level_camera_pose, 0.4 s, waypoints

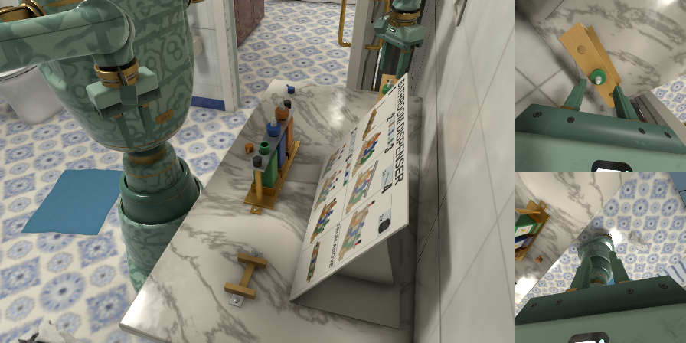R -246 417 583, 0 100 0, -78 0 -63, 33. L 329 459 902, 0 100 0, -44 0 90, 49. Base. Camera 638, -3 66 75, 100 4 0
R439604396500600500422500437033 L582615476500600500456500590049 B500500500

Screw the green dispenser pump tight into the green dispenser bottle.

L583628474500600500456500590050
